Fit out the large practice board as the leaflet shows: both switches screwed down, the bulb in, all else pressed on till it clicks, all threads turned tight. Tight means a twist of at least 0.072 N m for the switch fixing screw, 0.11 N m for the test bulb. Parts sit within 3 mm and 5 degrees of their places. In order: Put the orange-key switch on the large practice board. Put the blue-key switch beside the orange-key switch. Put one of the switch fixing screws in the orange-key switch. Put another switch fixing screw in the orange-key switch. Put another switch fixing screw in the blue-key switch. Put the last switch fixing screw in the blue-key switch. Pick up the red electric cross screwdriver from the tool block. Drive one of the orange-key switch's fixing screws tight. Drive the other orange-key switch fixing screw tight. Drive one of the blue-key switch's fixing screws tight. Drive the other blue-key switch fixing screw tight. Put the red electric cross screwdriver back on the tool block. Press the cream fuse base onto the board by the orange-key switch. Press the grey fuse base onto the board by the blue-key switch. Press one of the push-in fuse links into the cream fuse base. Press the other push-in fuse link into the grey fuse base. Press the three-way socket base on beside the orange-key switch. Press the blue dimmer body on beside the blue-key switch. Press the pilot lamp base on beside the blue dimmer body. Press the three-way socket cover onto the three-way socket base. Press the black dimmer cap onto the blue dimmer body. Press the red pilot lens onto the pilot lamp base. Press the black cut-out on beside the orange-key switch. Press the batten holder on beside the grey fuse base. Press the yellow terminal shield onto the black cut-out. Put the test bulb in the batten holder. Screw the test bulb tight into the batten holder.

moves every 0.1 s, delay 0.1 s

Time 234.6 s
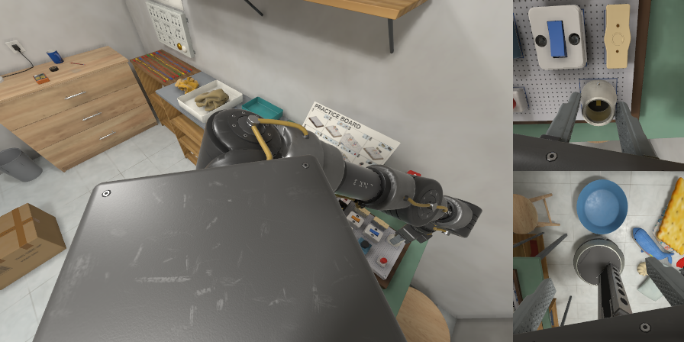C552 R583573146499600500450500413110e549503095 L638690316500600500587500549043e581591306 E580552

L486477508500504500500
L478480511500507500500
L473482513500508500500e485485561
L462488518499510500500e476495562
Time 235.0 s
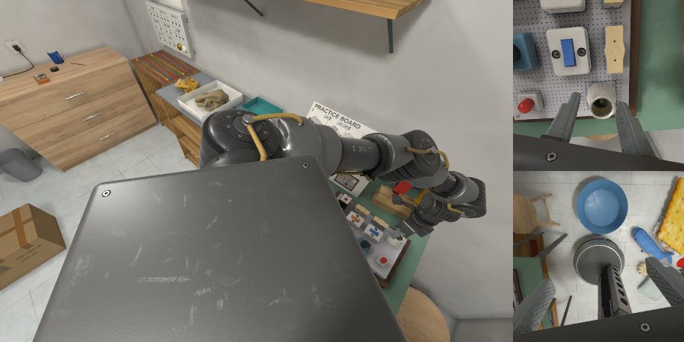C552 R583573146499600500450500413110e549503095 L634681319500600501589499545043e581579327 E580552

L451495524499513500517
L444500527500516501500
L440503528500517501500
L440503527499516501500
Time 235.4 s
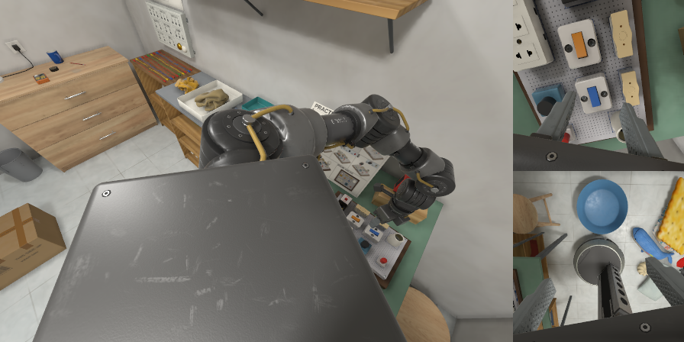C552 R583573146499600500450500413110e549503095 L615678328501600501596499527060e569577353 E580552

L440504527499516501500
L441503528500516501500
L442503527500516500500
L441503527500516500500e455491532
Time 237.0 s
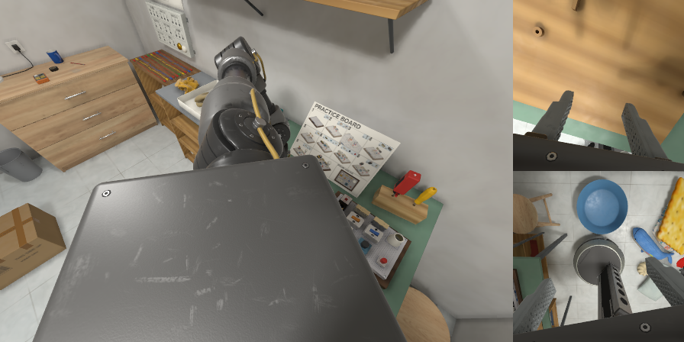C552 R583573146499600500450500413110e549503095 L518682374501600500579500438060e487560393 E580552

L442502527500516500500
L442503527500516500500
L442504527500516500500
L448510525500515500500e500499501
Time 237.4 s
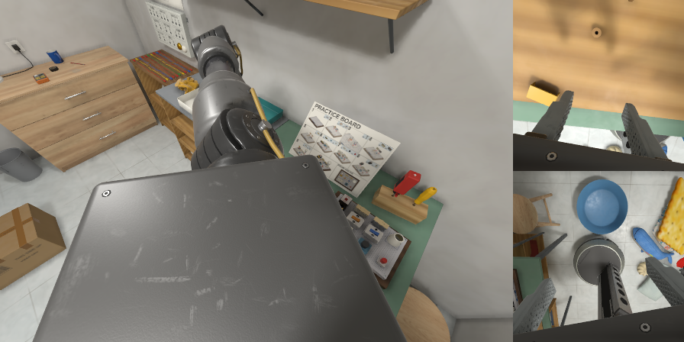C552 R583573146499600500450500413110e549503095 L493683386500600500562500422060e475553391 E580552

L456517521500513500500e511511503
L471520513500509500500
L487519506
L497513502
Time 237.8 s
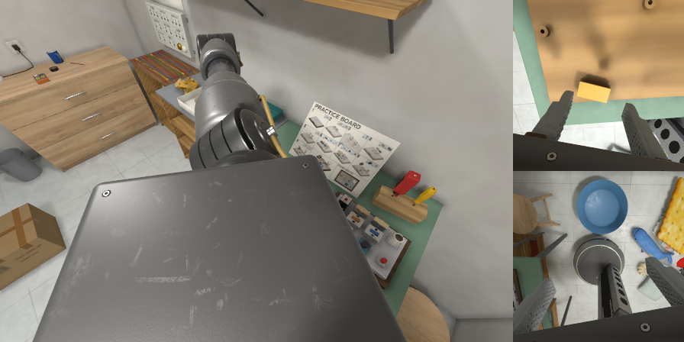C552 R583573146500600500450500413110e549503095 L476689394500600500547500412060e477557392 E580552

hold
hold
hold
L500507500500501500500
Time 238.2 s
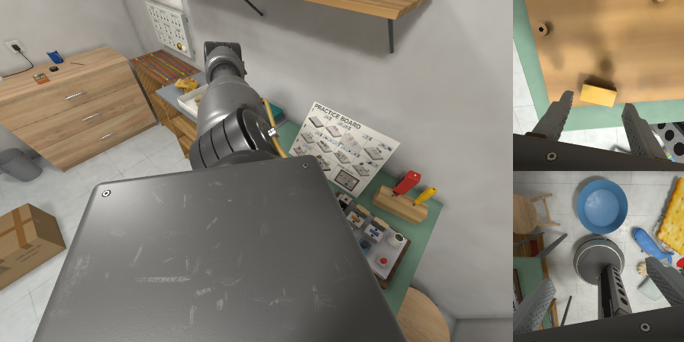C552 R583573146499600500450500413110e549503095 L474693395501600500546500411060e479560392 E580552

L500515500500502500500
L500519500
L500518500500501500500e506520498
L499514499e503515498
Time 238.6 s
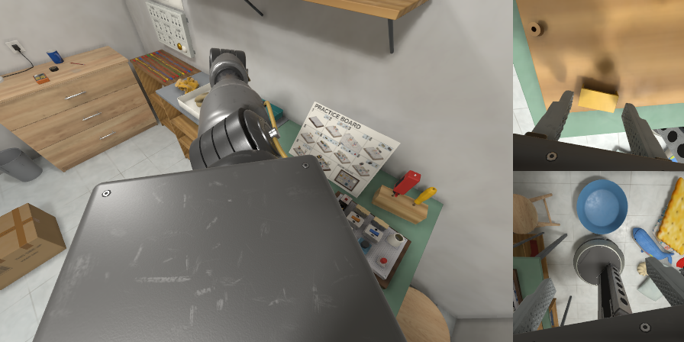C552 R583573146499600500450500413110e549503095 L474698395501600500544500410060e482566391 E580552

L499510499e501510498
hold
hold
hold
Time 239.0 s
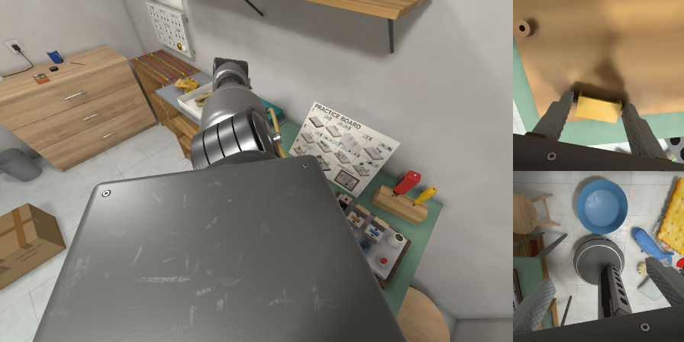C552 R583573146500600500450500413110e549503095 L474702395501600500544499410060e483571391 E580552

L500500500500500500460
L500500500500500500460
L500500500500500500460
hold
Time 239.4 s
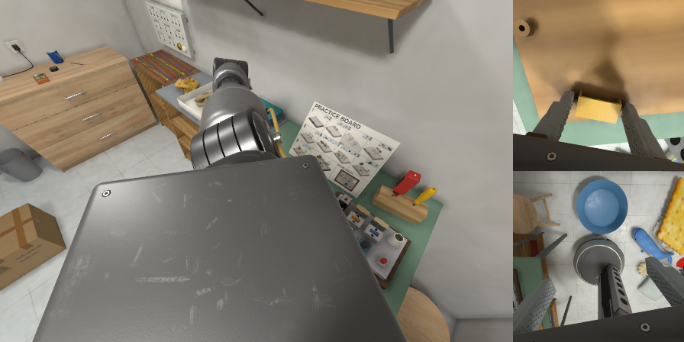C552 R583573146499600500450500413110e549503095 L474702395501600500544499410051e483570391 E580552

L500500500500500500460
L500500500500500500490
L500500500500500500490
L500500500500500500490
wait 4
L501488499
L505476498
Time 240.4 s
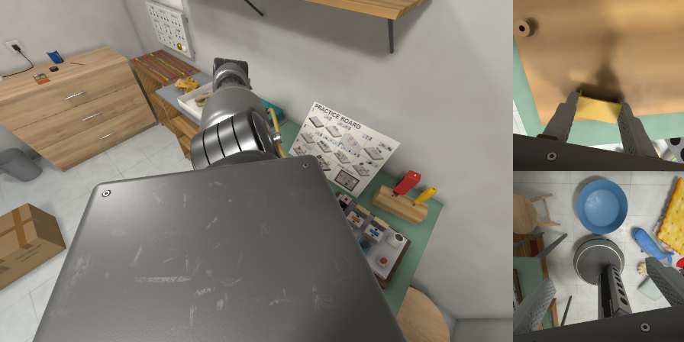C552 R583573146499600500450500413110e549503095 L474702395501600500544499410047e483571391 E580552

L521470492500498500500
L539471485500497500500
L553478480500496500500
L558486479500496500500
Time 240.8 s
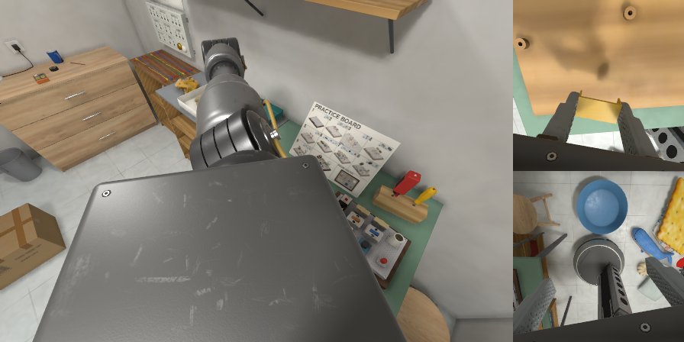C552 R583573146500600500450500413110e549503095 L482692391501600500546500411047e480559392 E580552

L561491478499496501500
L560493478499495501500
L559493478500495500500
L559492477500496500500
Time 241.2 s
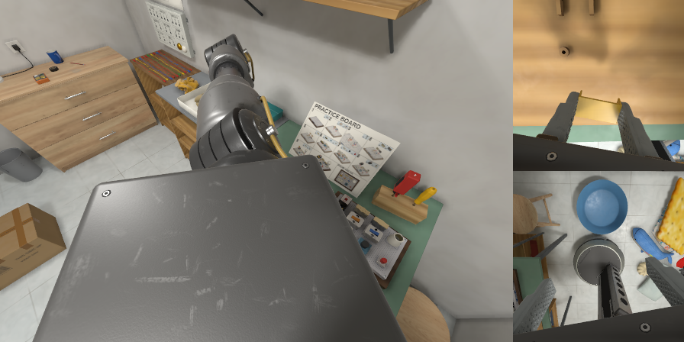C552 R583573146499600500450500413110e549503095 L510686381500600500553500415047e483559392 E580552

L560492476500496500500
L561492477500495500500
L561492478500495500500e542517497
L561492478500496500500
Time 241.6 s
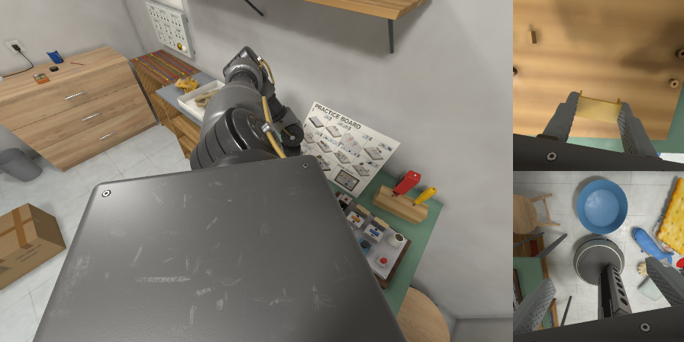C552 R583573146500600500450500413110e549503095 L535683372501600500558499419047e495567392 E580552

L561492477500496500500
L560493477500495501500
L561492477500495500500
L560492477501496500500
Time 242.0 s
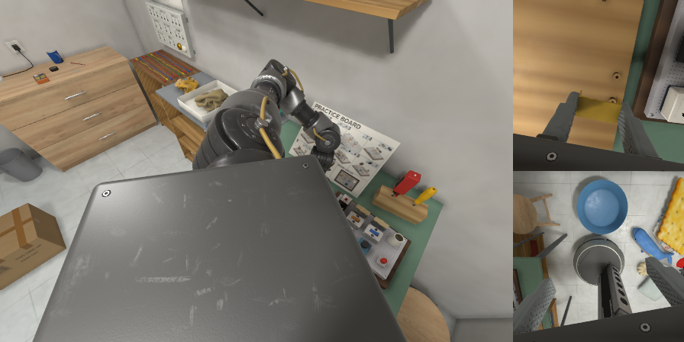C552 R583573146500600500450500413110e549503095 L561679362500600500564499423047e515574389 E580552

L559494477501496500500
L557498478500496500500e552508475
L547511482500496500500
L536522487
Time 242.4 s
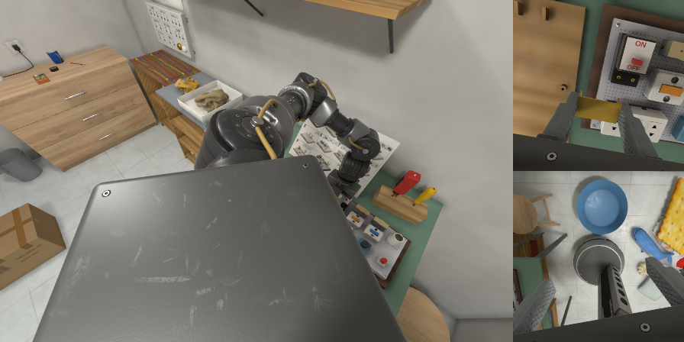C552 R583573146500600500450500413110e549503095 L585678353500600500568500427047e536578380 E580552

L519525493
L506521498500499499500
L499512501
hold
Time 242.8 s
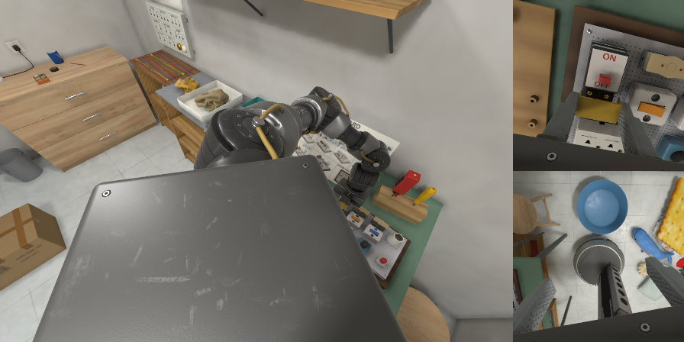C552 R583573146499600500450500413110e549503095 L592687350500600500570500428047e545584372 E580552

L499500500
hold
hold
hold
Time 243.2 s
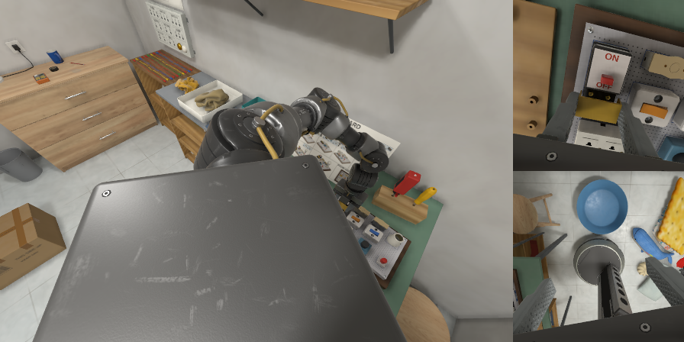C552 R583573146499600500450500413110e549503095 L592688350501600500570500428047e545585372 E580552

L500500501
L501500502
L502500502
L503501501
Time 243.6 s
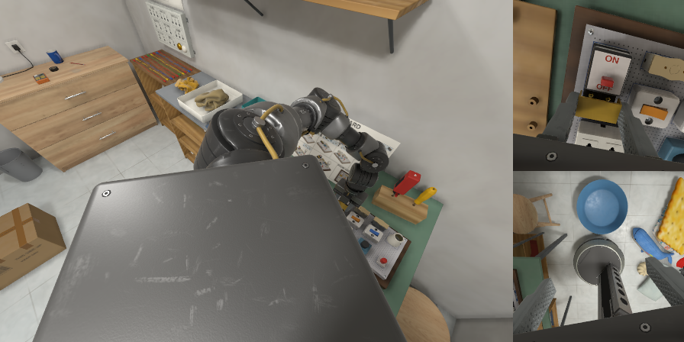C552 R583573146499600500450500413110e549503095 L592688351500600500570500428047e545585372 E580552

L502502501
L501503501
L500504501
L500504501
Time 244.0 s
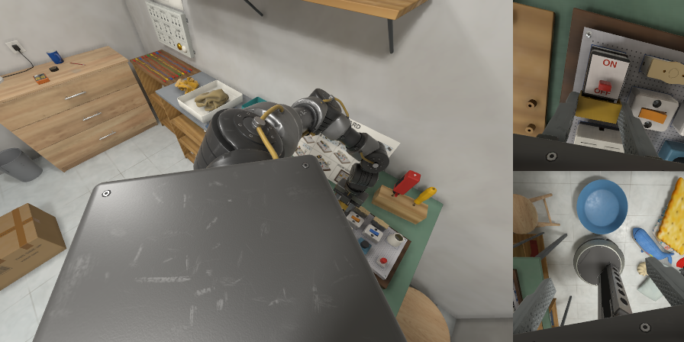C552 R583573146499600500450500413110e549503095 L593689351500600500570500428047e546585371 E580552

L500504501
L500504500
L500505500
L500505500
